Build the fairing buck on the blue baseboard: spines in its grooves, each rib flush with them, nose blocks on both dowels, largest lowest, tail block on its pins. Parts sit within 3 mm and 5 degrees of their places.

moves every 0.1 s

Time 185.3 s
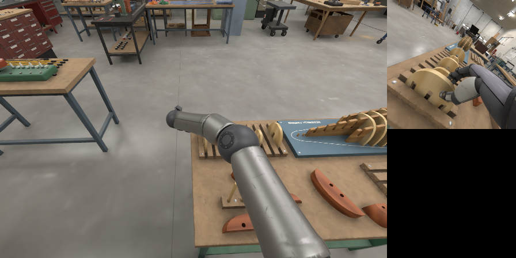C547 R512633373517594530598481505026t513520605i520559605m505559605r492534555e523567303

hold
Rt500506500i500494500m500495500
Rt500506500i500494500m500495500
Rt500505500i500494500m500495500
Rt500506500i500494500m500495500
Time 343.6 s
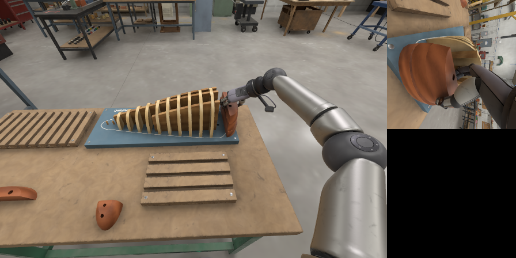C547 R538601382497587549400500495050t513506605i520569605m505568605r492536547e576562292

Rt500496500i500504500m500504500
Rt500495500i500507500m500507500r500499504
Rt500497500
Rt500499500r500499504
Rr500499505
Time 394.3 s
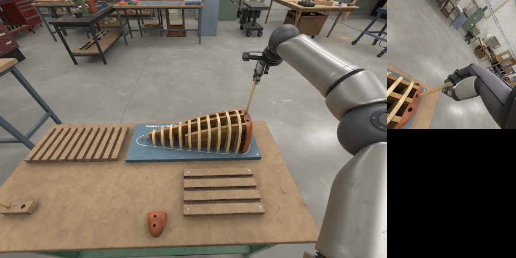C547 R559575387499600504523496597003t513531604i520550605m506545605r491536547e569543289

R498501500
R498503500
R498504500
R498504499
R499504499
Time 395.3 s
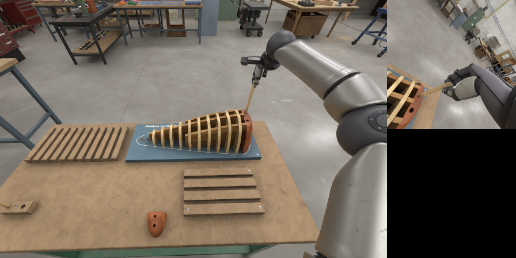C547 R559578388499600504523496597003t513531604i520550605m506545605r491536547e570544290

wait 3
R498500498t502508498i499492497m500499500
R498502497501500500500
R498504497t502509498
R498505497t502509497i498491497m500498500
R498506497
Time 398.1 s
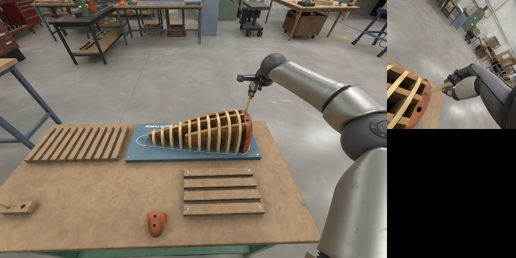C547 R558592387499600505523495597002t513531604i520549605m506543605r491536547e574548289

R499506498
R499506498
R499506499
R498506499
R498506499
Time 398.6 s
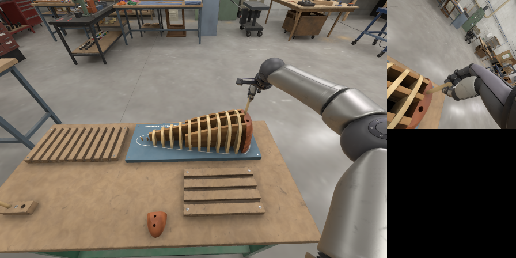C547 R558595387499600505523496597002t513531604i520549605m506543605r491536547e574548289

R498506499
R499506499
R499506499
R499505499
R499505499
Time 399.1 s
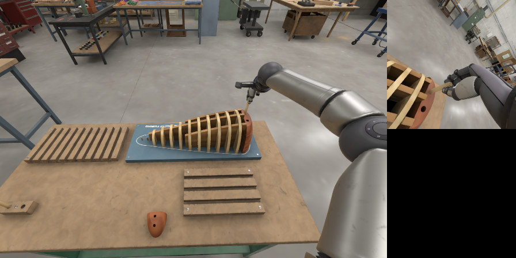C547 R558598387499600505523496597002t513531604i520549605m506543605r491536547e574549289

R499505499
R499506499
R499506498
R499506498
R499506499
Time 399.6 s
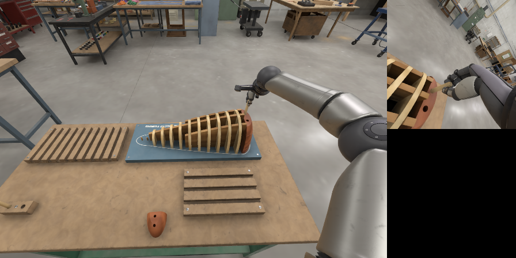C547 R558601387499600505523496597002t513531604i520549605m506543605r491536547e574550289

R499506499
R499506499
R499506499
R499506499
R499506499
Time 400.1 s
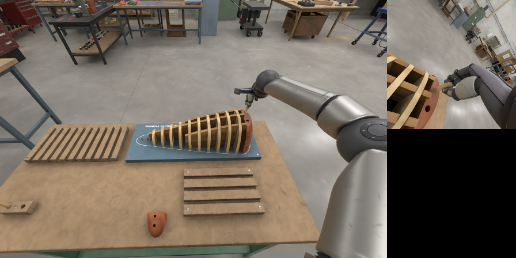C547 R558604387499600505523496597002t513531604i520549605m506543605r491536547e574551290

R499506499
R499506499
R499506499e502505500
R499505499e503506500
R499506499
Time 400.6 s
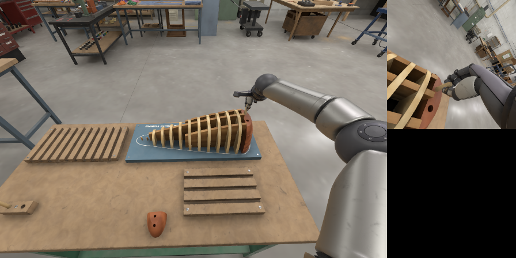C547 R558607387499600505523495597002t513531604i520549605m506543605r491536547e575552290

R499506499
R498506499500500499500
R498506499
R497506499
R498505500500500499500
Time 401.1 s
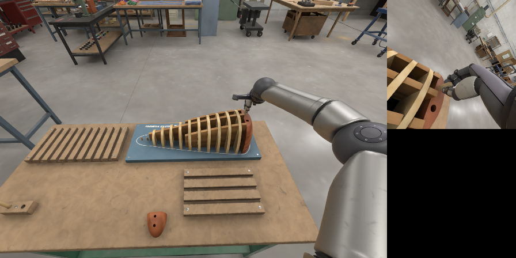C547 R558610387500600505523495597002t513531604i520549605m506543605r491536547e575554291

R498505500
R498505500t502510497i498490496m500499499
R498504499
R498504499t503511496m500498499
R498504499t503513496i498490496
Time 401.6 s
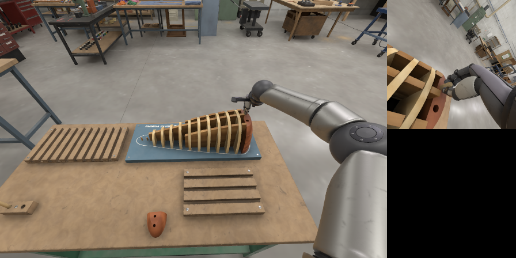C547 R558613387501600505523495597002t513531604i520549605m506544605r491536547e574555291

R498504499t503514495i498489496m499497499
R498499499
hold
hold
hold
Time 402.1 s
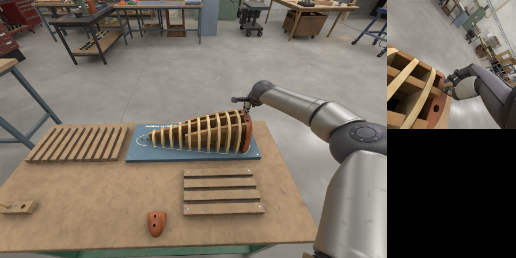C547 R558613387501600505523495597001t512532604i520549605m505542605r491536547e574554291

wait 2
R499499498
R500499497i497488495m500499499
hold
R501498497t503508498i498491497m500501500
Rt501503499i500497499m500500501
Rt500499500i501500500m500501500
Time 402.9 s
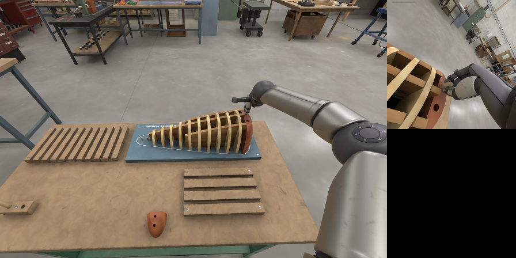C547 R558613386501600505523495597002t513532604i520550606m505542605r491536547e575554291

Rt500498500i500502500m500502500
Rt500497500i500503500m500504500
Rt500496500i500504500m500505501
Rt500492500i500508499m500515500r500499503
Rt500493500i500505499m500512500r501498505
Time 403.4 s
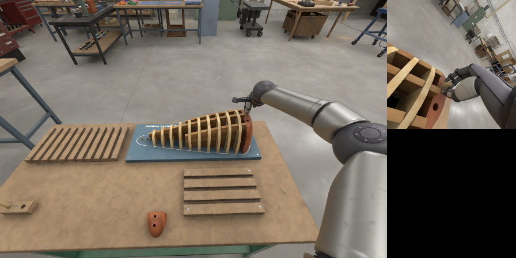C547 R559612386501600505523495597013t512527604i520556606m505549605r491536548e575554291

Rt500494500i500502500r501498506
Rm501503500
R499497499r500500503
R499488499
R499478498t500496500i500503499m500504500
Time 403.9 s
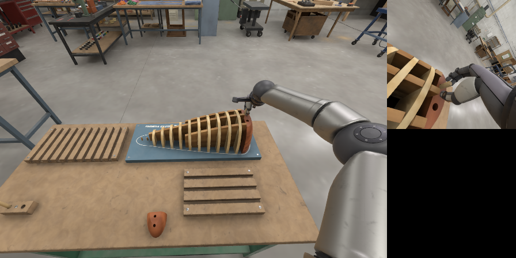C547 R559612386501600505523495597024t512521604i520558606m505558605r492534554e575554290

R497469498r500500501
R493466496499499500500i500503500
R477474489499495500500
R459485481499492499500e501488494
R446494474500489499500
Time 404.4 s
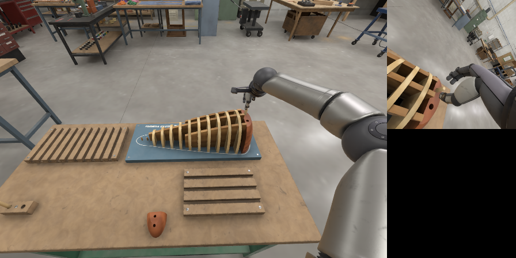C547 R552601383501600504519496598031t512518604i520561605m505562605r492534555e575548288

R440498472500488500500
R439498471499488500500
R439499471499488500500
R439499471499487500500e489491502
R439499472499487500500e488494504
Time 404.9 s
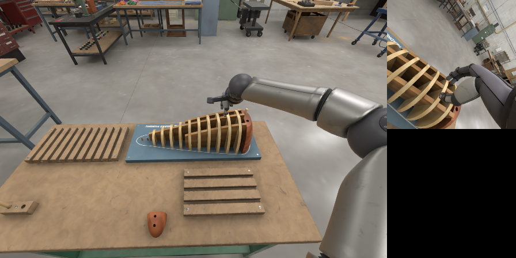C547 R527600372501600503501497600031t512518604i520561605m505562605r492534555e572543288

R439500472499487500500
R440500472499488500500
R439500471499488500500
R439499471499488500500e476492507
R439499471499488500500e474494508
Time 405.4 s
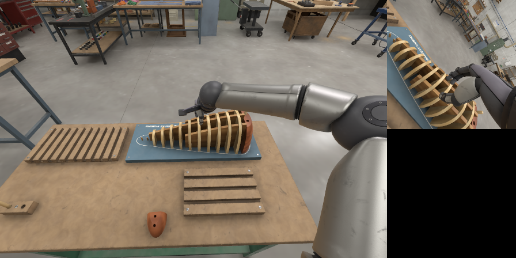C547 R501600360500600502483498598031t512518604i520561605m505562605r492534555e564539290

R439499471499488500500e472496509
R439499472500488500500e469496508
R439499472500487500500e467497508
R440500472499487500500e465498507
R440500471499488500500e463499506
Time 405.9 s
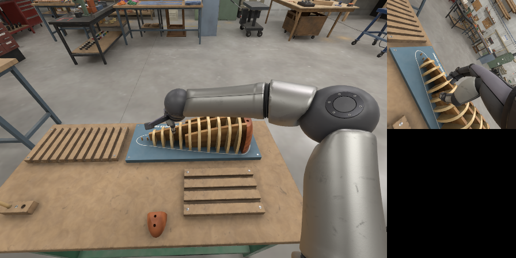C547 R476600348500600501465499594031t512518604i520561605m505562605r492534555e550537294

R440500471499488500500e461500505
R440499472499488500500e460502504
R439499472500488500500e459503503
R440500472500488500500e458506502
R443503473499488500500
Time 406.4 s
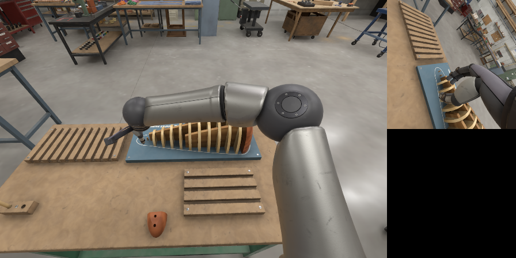C547 R450601336501600500449500586031t512518604i520561605m505562605r492534555e533538295

R448507475499488500500
R462516482
R477523488500495501500
R491519495
R498511498
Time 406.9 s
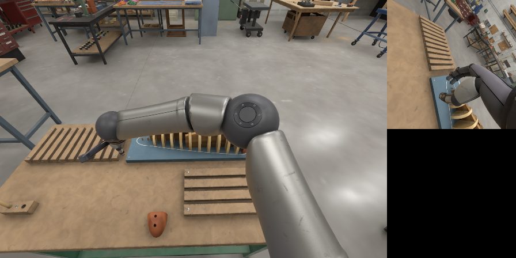C546 R435607329501600500439501580031t512518604i520561605m505562605r492534555e521543295

hold
hold
hold
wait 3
R501499500
hold
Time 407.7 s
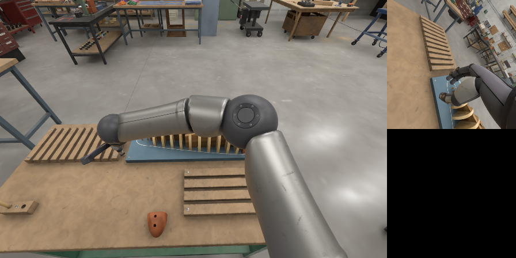C547 R435608329500600500439500579031t512518604i520561605m505562605r492534555e521543295

hold
hold
R500500499
B499504500
B497512500
B494522499
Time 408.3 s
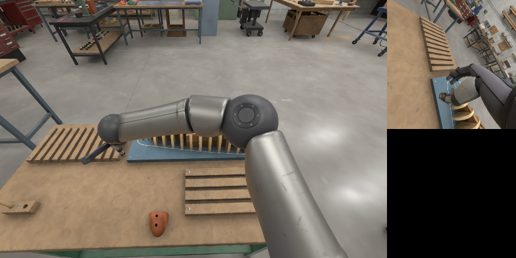C547 R435608329500600500439500579031t512518604i520561605m505562605r492534555e520543295

B492530499
B490538499
B488545499
B486552499
B485557499
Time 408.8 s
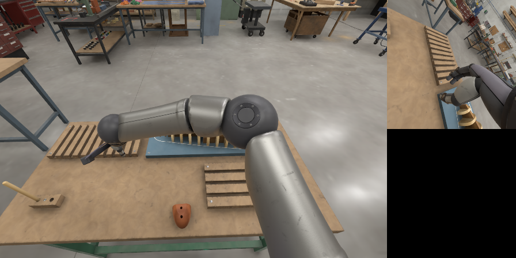C547 R435608329500600500439500579031t512518604i520561605m505562605r492534555e523543296

B484562499
B483565499
B482568499
B482569499
B482569498
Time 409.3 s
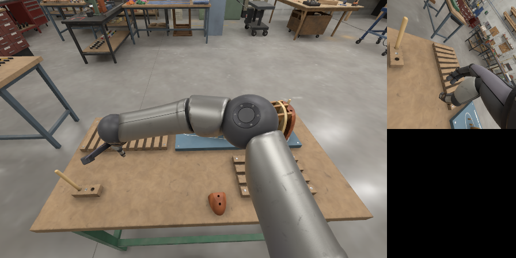C546 R435608329500600500439500579031t512518604i520561605m505562605r492534555e524543297

B483567498
B483564499
B484561499
B485557499
B487551499
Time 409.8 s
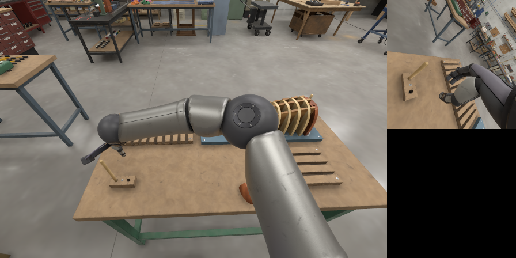C546 R435608329500600500439500579031t512518604i520561605m505562605r492534555e524543297

B488544499
B490537499
B492529499
B495521500
B497512500
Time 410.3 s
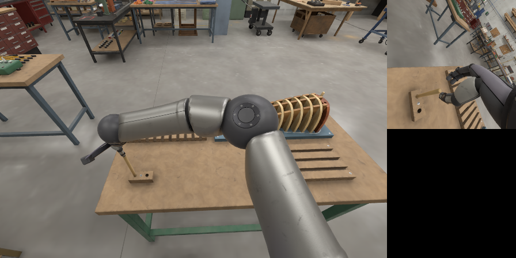C546 R435608329501600500439500579031t512518604i520561605m505562605r492534555e522543296

hold
hold
hold
hold
hold
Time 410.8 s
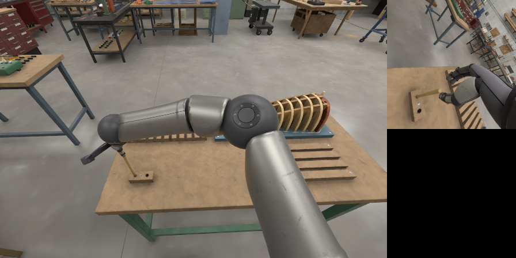C547 R435608329500600500439500579031t512518604i520561605m505562605r492534555e521543295

R500507498
R503515497500500501500
R504521497
R502521497
R500519498
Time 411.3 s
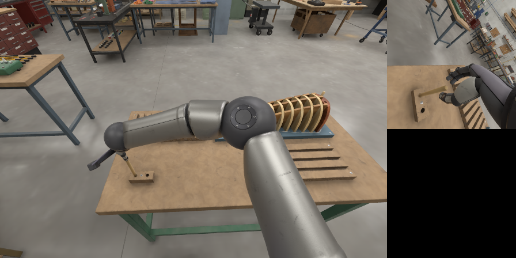C547 R436615328499600500439500579031t512518604i520561605m505562605r492534555e521544296

R499515498
R500509499
hold
hold
Rt500505500i499495500m500497500
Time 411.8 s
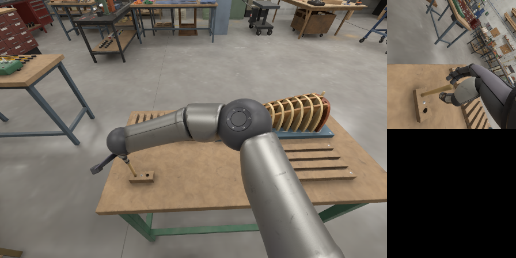C547 R436618328499600500439500579031t512518604i520561605m505561605r492534555e520546296

Rm500496500
Rt500505500i500494500m500496500
Rt500504500i500494500m500496500
Rt500504500i500494500m500496500
Ri500494500m500496500
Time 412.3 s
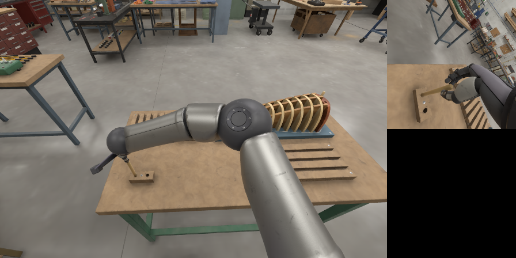C547 R436618328499600500439500579016t512525604i520552606m505555605r492534555e520546296

Rt500503500i500494499m500496500
Rt500504500i500494499m500496500
Rt500504500i500495500m500496500
Rt500504500i500496500m500496500
Rt500504500i500496500m500496500
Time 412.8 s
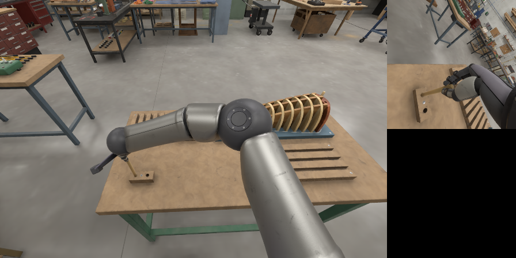C547 R436618328499600500439500579006t513529605i520544605m505550605r492534555e520546296

Rt500501500i500499500m500499500
Rt501505498i499498499m500499499r500500499
Rt501510497i499497499m500497498r500500497
Rt501511496i499496498m500495497
Rt500508498i499497499m500495498
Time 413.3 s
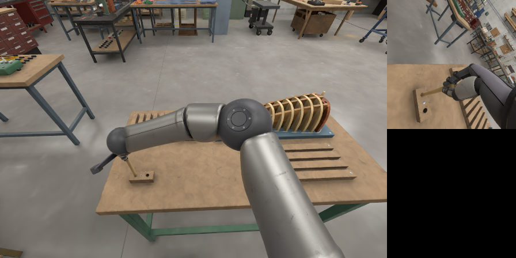C547 R436618328499600500439500579002t513532604i520542605m506550605r492534553e520546296

Rt500506498r500500498
Rr500500498
Rr500500498
Rr500500498
hold
R500494500r500501498
R500483500
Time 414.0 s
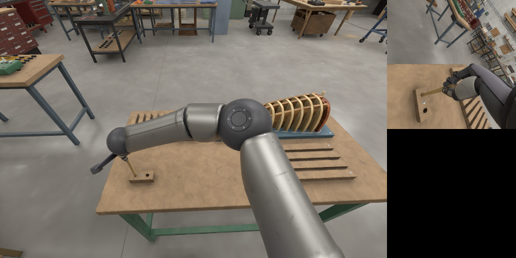C547 R436618328499600500439500579002t513531604i519542605m506550605r492534549e520545296

R501472500e507491498
R501465500e509489497
R513466503500502500500t500506498i500499500m499494498r500501499e516486497
R531470511500507500500e528483497
R548476516500512500500e539482496
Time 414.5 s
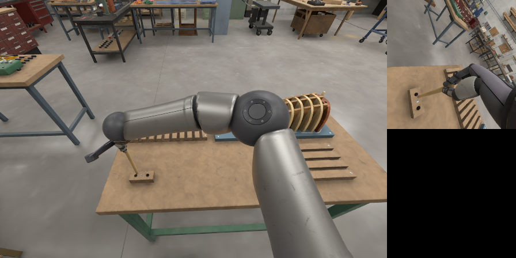C546 R440605330499600500441500581002t513531604i520543605m505550605r492536548e526540295

R559478520500514500500e544483495
R562480521500515499500e546485493
R563480521500515499500e545487491
R562481521500515499500e544489489
R562480521501515499500t499507498i500498499e542491488
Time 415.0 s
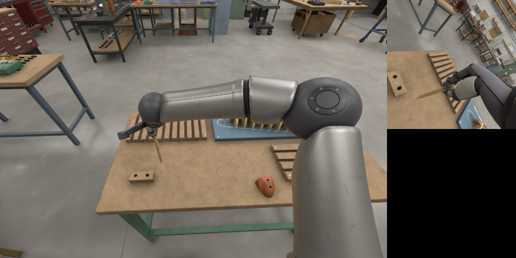C547 R466596339499600500460500592002t513531604i520542605m505550605r492536548e545534292

R562480521500515499500e540494487
R562480521500515499500m500494497e538496486
R562480521500515499500t499508497e536497485
R562481521500515499500m500493497r500500499e534499485
R561480521501515499500e531500485
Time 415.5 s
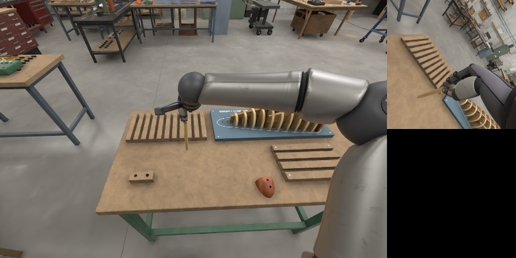C547 R493588349500600500482500598001t513532604i520541605m505550605r492536547e561532286

R562481521500515499500e529502486
R561480521500515500500e526502486
R561480521500515500500t500509498e523503487
R561480521501515499500m500492497e519503488
R561480521501515499500t500509497e517504490
